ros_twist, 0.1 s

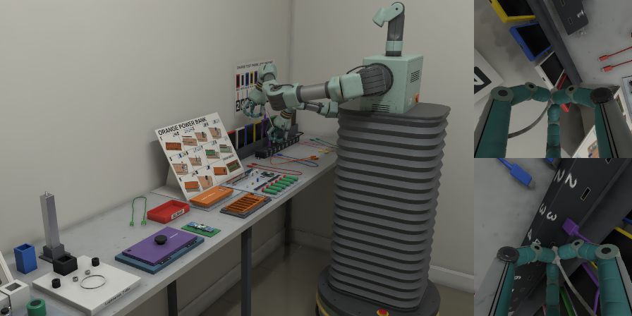R 645 -174 55, 39 0 -92, 92 0 39, 9, tips 0 -6 133, 14 8 133, -14 8 133. L 670 39 223, 41 -2 -91, -91 0 -41, 7, tips 0 8 131, 12 -6 133, -12 -5 133. Base. Camera -462 1926 679, 52 -81 -29, -84 -54 0

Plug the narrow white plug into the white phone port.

right_twist: {linear: {x: 0.000, y: 0.000, z: -0.007}, angular: {x: 0.00, y: 0.00, z: 0.00}}
right_gripper: {position: 0.006}
right_thumb: {thumb_x: 0.000, thumb_y: 0.000, thumb_z: 0.000}
right_index: {index_x: 0.000, index_y: 0.000, index_z: 0.000}
right_middle: {middle_x: 0.000, middle_y: 0.000, middle_z: 0.000}
left_twist: {linear: {x: 0.000, y: 0.000, z: 0.000}, angular: {x: 0.00, y: 0.00, z: 0.00}}
left_gripper: {position: 0.007}
left_thumb: {thumb_x: 0.000, thumb_y: 0.000, thumb_z: 0.000}
left_index: {index_x: 0.000, index_y: 0.000, index_z: 0.000}
left_middle: {middle_x: 0.000, middle_y: 0.000, middle_z: 0.000}
cmd_vel: {linear: {x: 0.000, y: 0.000}, angular: {z: 0.00}}
